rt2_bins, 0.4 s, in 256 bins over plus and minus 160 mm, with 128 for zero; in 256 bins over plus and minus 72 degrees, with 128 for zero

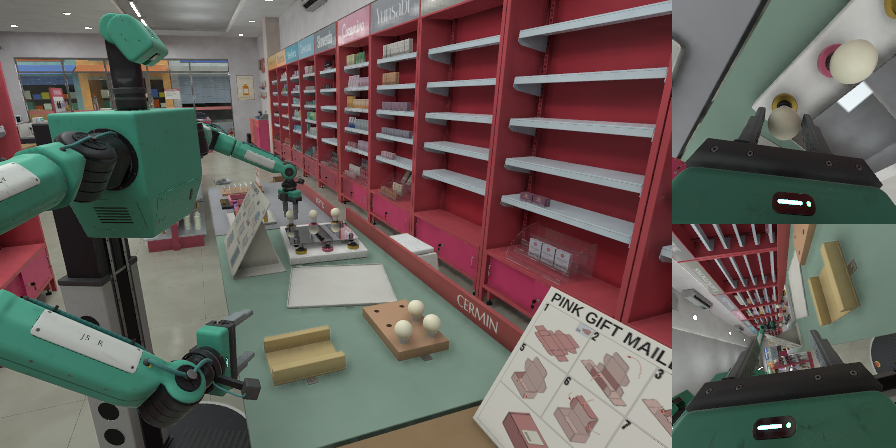R 412 -349 183, 22 96 -16, 0 -16 -99, 74. L 284 751 93, 0 0 -100, 79 -61 0, 54. Base. Camera 646 -1005 618, -8 95 -30, 100 8 -2

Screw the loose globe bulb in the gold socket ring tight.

0 128 128 128 128 128 128 83 128 128 128 127 128 210 130 128 128 128
